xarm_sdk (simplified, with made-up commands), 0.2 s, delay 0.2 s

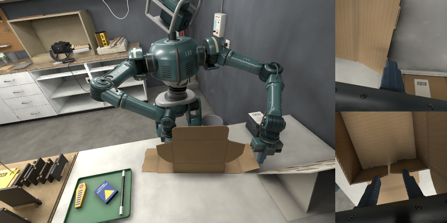R 432 -102 84, 2 0 -100, 98 -18 2, 45. L 547 297 48, 12 -7 -99, 19 98 -5, 0. Base. Camera 926 -128 711, -79 4 -61, 13 99 -10
right.set_servo_cartesian([432.0, -101.6, 84.2, 179.1, -0.1, 79.6])
right.set_gripper_position(344)
left.set_servo_cartesian([547.2, 296.8, 48.0, -177.2, 7.8, 169.2])
left.set_gripper_position(0)
base.move(0.0, 0.0, 0.0)

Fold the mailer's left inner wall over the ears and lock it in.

right.set_servo_cartesian([431.8, -102.9, 74.3, 179.6, 0.1, 79.5])
right.set_gripper_position(353)
left.set_servo_cartesian([540.8, 264.3, 69.8, -166.5, 7.8, 170.9])
base.move(0.2, 0.1, 0.0)
